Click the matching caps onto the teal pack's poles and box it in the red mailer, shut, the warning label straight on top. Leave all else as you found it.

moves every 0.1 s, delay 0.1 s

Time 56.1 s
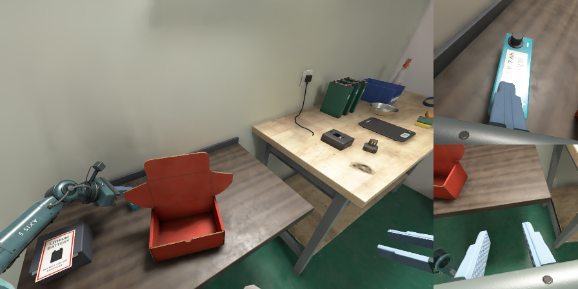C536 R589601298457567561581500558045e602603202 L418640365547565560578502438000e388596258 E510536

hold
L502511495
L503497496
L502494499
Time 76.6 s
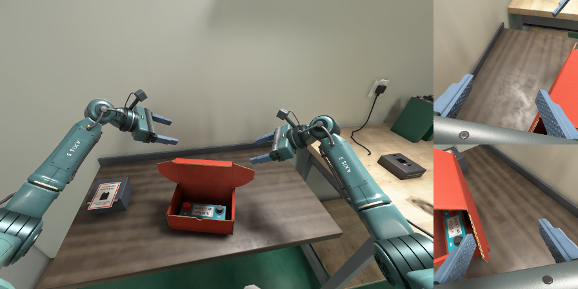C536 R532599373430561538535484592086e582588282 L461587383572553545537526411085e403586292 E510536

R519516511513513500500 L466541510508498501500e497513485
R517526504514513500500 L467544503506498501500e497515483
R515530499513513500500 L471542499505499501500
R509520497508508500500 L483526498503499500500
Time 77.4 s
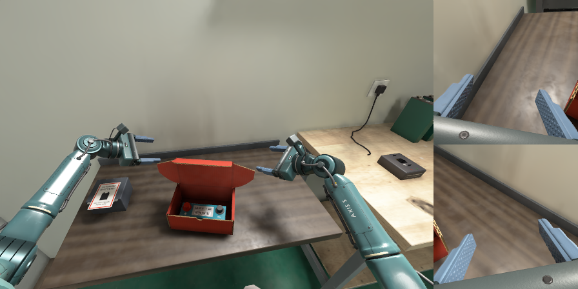C536 R543611377445547569558461572086e584603266 L442610388569547555540539417085e402593283 E510536

R490499490501498498500 L503500487501500501500
R482499481503495496500 L505500475503501503500
R481498476506493492500 L506498470507504506500
R485496476509491489500 L508496472511507509500
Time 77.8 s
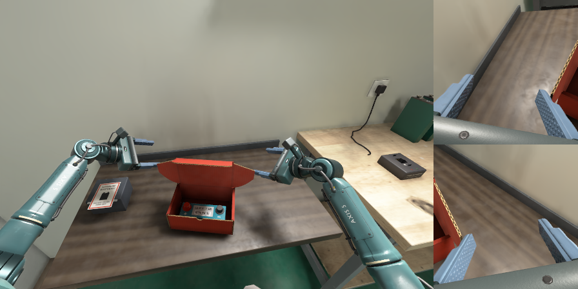C536 R539611372444547568553456573085e584604264 L443610381568547556538543418085e399595278 E510536

R482496479510489490500 L512496475512510509500
R479497482509487491500 L516497478511513508500
R479498486507484493500 L518498483508516506500
R479498490505482495500 L519498486506518504500
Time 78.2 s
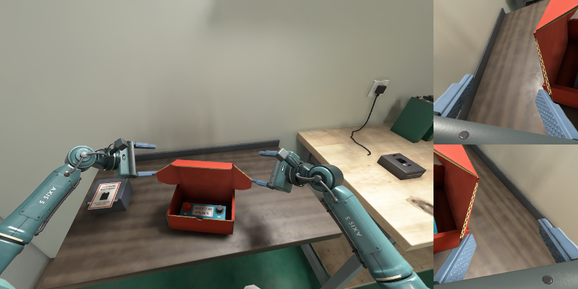C536 R532609363440547565532440573085e588605260 L448608371571547553518560422085e394596270 E510536

R480499493504482497500e498494511 L518499489505518502500
R481499494503482497500e495494512 L518499490504519501500
R481499495503482498500 L518499491504519501500
R481499496504482498500 L518499492504519501500
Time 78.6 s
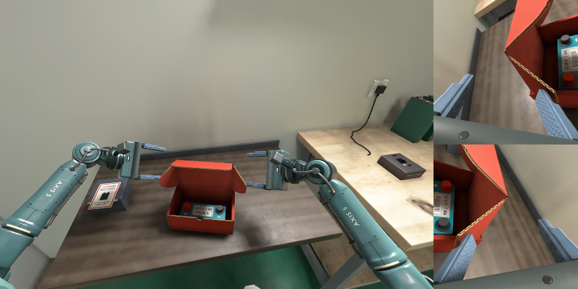C536 R524608360427547549508434575085e588603264 L455608367581547535495566425085e396595274 E510536

R482500496504482498500 L518500492504518501500
R481500496504481498500 L518500493504518501500
R480500497504481498500 L518500494504518501500
R480500498503482499500 L519499494503519500500
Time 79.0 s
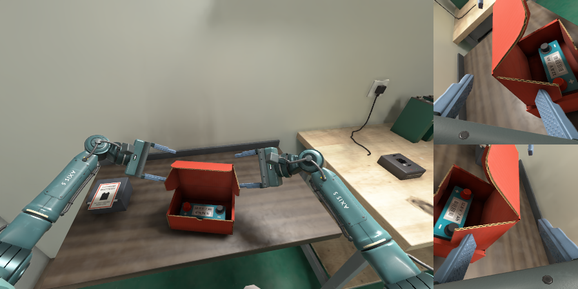C536 R516608358417547530486430570085e585599271 L463608363587547515474570434085e400594281 E510536

R479500499502482500500 L520500494502519500500
R479500499501483500500 L520500495501517500500
R486500500501489500500 L513500497500511500500
hold
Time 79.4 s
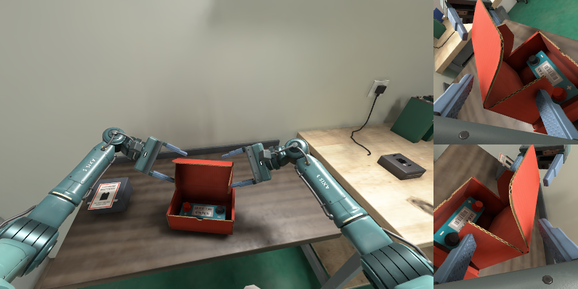C536 R507608357412547509468429563086e578593280 L471607361588547493457572445085e408591291 E510536

R500499500500500500500 L501500499
hold
hold
R498505494503500500500 L500504494503499500500
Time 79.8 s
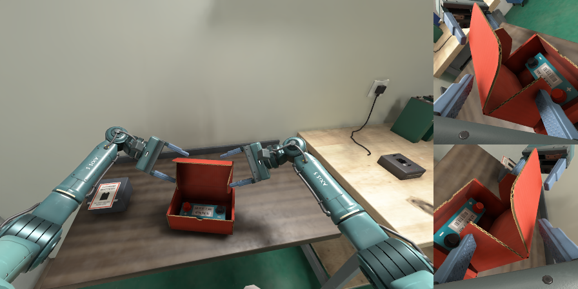C536 R507608357412547508467429562086e576591281 L472607361588547491456571445085e409591292 E510536

R496508487507500499500 L501508487507500499500
R496509484510501499500 L501509483510500499500
R497508484511501499500 L500508484511500499500e491514476
R498508484511500499500 L500509484511500499500
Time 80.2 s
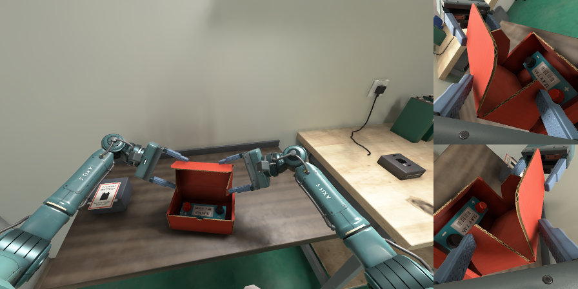C536 R506611352413546514467422554086e579596276 L472610356588547497458578453086e406594286 E510536

R498509484512500499500 L500510484511500499500
R498511485512500498500 L500511484512500499500
R497512485511500498500e503514479 L500512485512501500500
R497512486511500498500e501514479 L500513486511501500500
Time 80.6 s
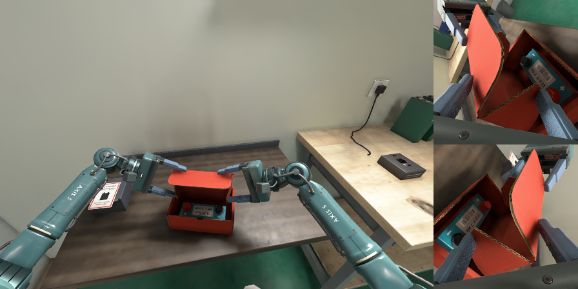C536 R505614345413545522466415539086e583603267 L471613349589544506460586468086e402599276 E510536

R498512488510500499500 L500513488510500499500
R499508493507499499500 L500509492507500500500
R500504498502500500497
R500501501500500500496
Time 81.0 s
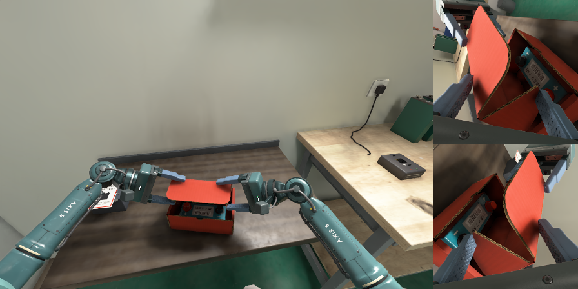C536 R504618341414543527464411528086e583607260 L471617345590543511460589479086e400602268 E510536

L500501500499500500500
R500501501499500500503
hold
hold
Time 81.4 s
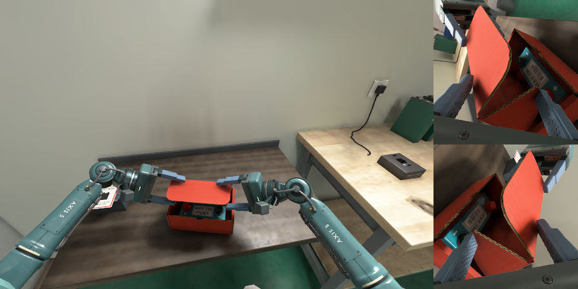C536 R504618341414543527465411528085e583607260 L471617345590543511460589479086e400602267 E510536

R500500500500500500497
R500501500499500499514
R501503499495501495500
R503505498490503490500 L498500501499499500500
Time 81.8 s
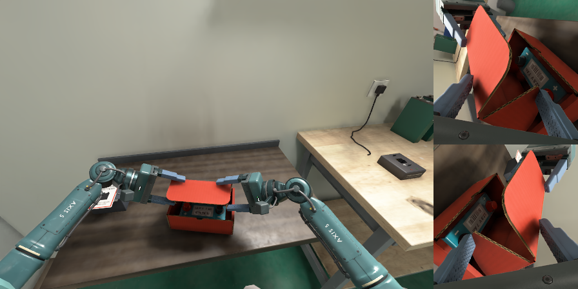C536 R504618341414544526464412530093e583607260 L471617345590543511460589479086e400602267 E510536

R504505497488504488500 L487496502496496500500
R505506497487503488500 L476492502491492499460
R505509496486503488500 L477486500488489498460
R505507496486504487500 L484484496487487498460
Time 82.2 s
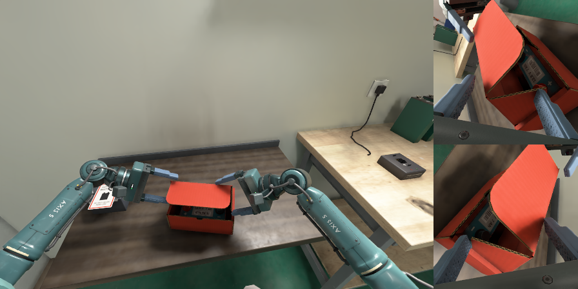C536 R506620340425562521452426546100e585603265 L464615345589543514463587467077e397600266 E510536

R506506495487504487500 L492483493486487498460
R506505496488503488500 L496483491486487498460
R503504498492502493500 L498483491486487499460
R501502499 L500484490486487499460
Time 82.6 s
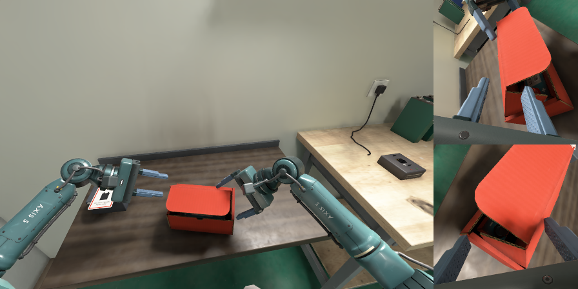C536 R509622338438577512443444561100e585598271 L461607342587545522474579444041e391597260 E510536

L504485490486488498464
L509488489486488498500e494496492
L517492488486487498500
L527497487486487498500
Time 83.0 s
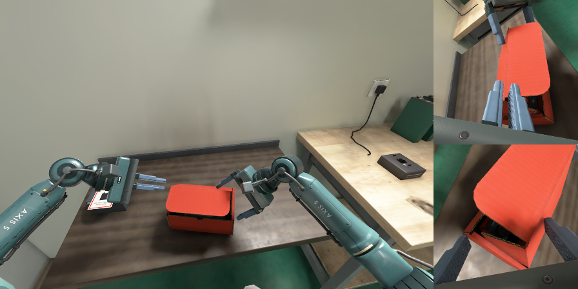C536 R509622338438578512443445562100e585598272 L463601337583548529488565425005e386593256 E510536

L538503487486487498500
L546507486486487498500e516515510
L550508485486487498500e526523512
L548508485486487498500e533527511
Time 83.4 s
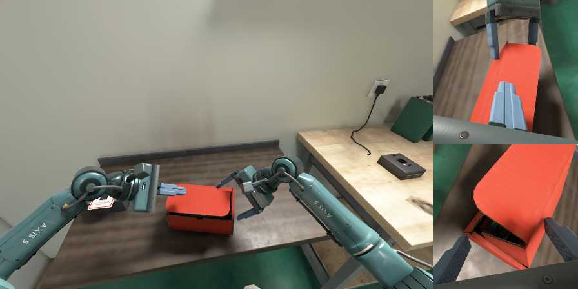C536 R509622338438577512443445562100e585598272 L480603332578552533505549413000e389596258 E510536

L538511488487487498500
L526514491488487497500
L514518495489486496500
L504521500489486495500
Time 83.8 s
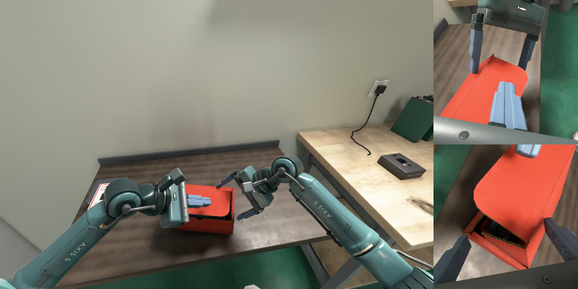C536 R509622338438577512443445562100e584598272 L495608327574556538524531408000e402606260 E510536

L500521506489486494500
L500519510490485494500
L501516513490485494500
L501513517490486493500
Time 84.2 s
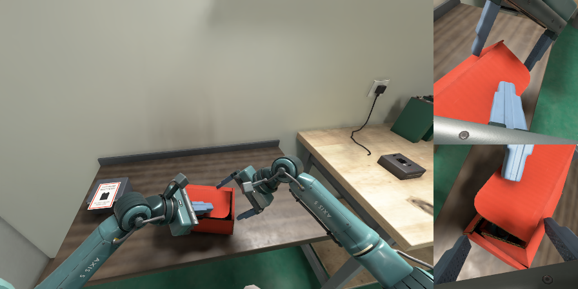C536 R509622338438578512443445562100e585598272 L496616330570556545545514412000e409612254 E510536

L501512521492488494500
L502511521494491496500
L501507515497494498500
hold
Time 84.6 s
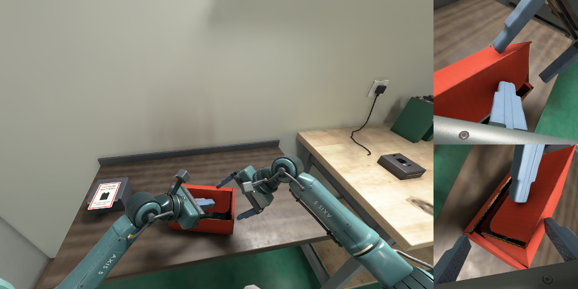C536 R509622338438578512443445562100e585598272 L497621337567556549559500419000e417616253 E510536

hold
hold
R499506495500498500500 L499507497
R499511490 L499513492500499501500
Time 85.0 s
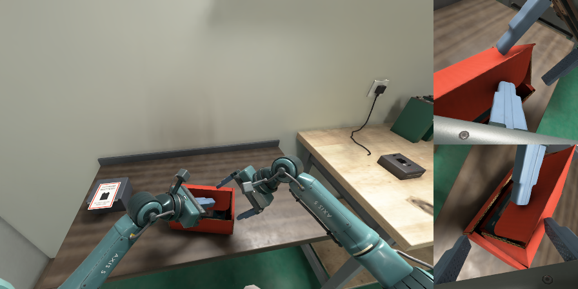C536 R509622338438577512443445561100e584598272 L497621338567556550560499420000e418616253 E510536

R499513489 L499516490
R499514490 L499515491
R500516490 L499512489
R500517491e499508490 L499507485
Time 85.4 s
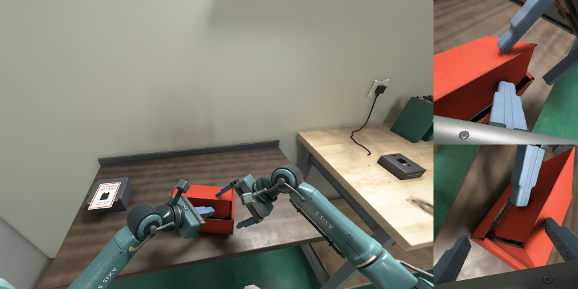C536 R508628334437577511443445561100e586600269 L496627333566556550561499421000e417616248 E510536

R500518492e497508491 L498500480
R500517494 L498497476
R500516496 L499497484
R500515497
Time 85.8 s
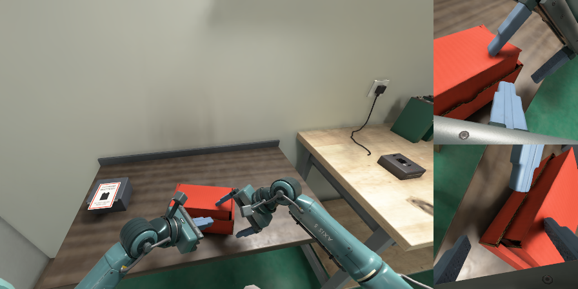C536 R508635330437577511443445561100e586603264 L496628325566556550561500421000e415616240 E510536

R500514498
R500513499
R500511500
R500509500
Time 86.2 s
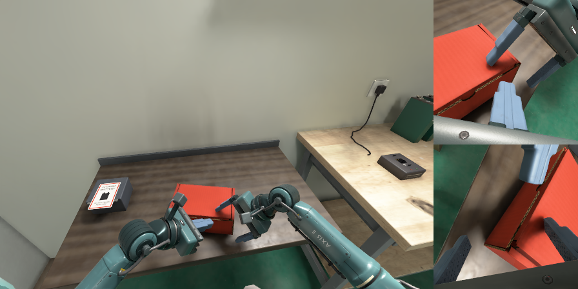C536 R508640330437577511443445560100e585605262 L496628324566556550561500421000e415616239 E510536

R500507501
R500505501
hold
R501503500499500499500
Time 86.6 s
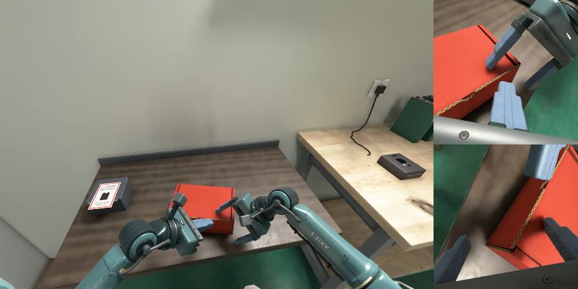C536 R508642330437577511443444560100e585605262 L496628325566556550561500421000e415616239 E510536

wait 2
R507490500 L482494501497498496528
R512478500498502500460 L464489503494496492500e473487491
R512472503495507502460 L458493503492494489500e471485488
R509478505491512504460 L463500503490493487500e476486487
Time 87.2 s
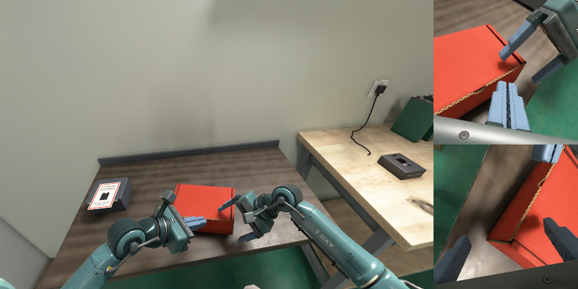C536 R511638330437577511443445561094e587604262 L488625325567555550563493423006e409613237 E510536

R507483508490514505460 L466504504489493486500e480486487
R505486508490515506460 L465504504489493486500e483486488
R503489508490515506460 L464504503489493486500e487488488
R502490508490515506460 L465504503489492486500
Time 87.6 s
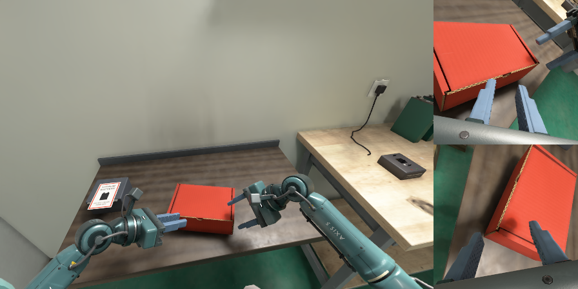C536 R514630332435575513461451578058e588603262 L472626326573548549566469432028e400607232 E510536

R502491509490515506460 L465504504488492486500
R501493509490515506460 L465504504488493486500
R501494510490515506500 L465504504489493486500
R500495511490516505500e492504500 L465504504489492486500
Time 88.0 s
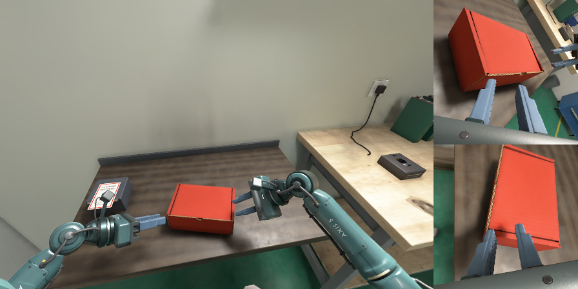C536 R515626336432571517483462591022e587604262 L457628328577541550564445447028e397603228 E510536

R499496512491516505500e490505500 L466503503489492486500
R498497513491515506500 L465503504489493486500
R497497515491515507500 L465504504489493486500
R496498517491515506500 L464504504488493486500
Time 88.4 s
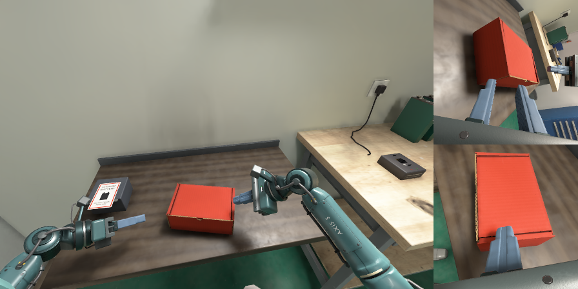C536 R514624341431568523508475597000e584605263 L442629329579533552555425464028e397603226 E510536

R495499520491515506500 L464504504488493486500
R494499523491516506500 L464504505489492486500
R493501526491516506500 L464504505489492486500
R493501526492514506500 L464504504489493486500
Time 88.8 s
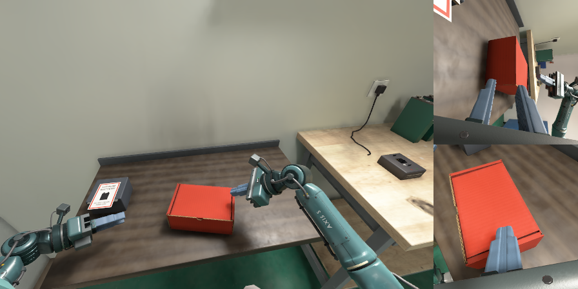C536 R512624350431566530532490594000e578605266 L426631330579525556540410484028e396603228 E510536

R495501518495509504500 L464504504489493487500
L464504504489493487500
L464504504488492486500
L464504505489492486500
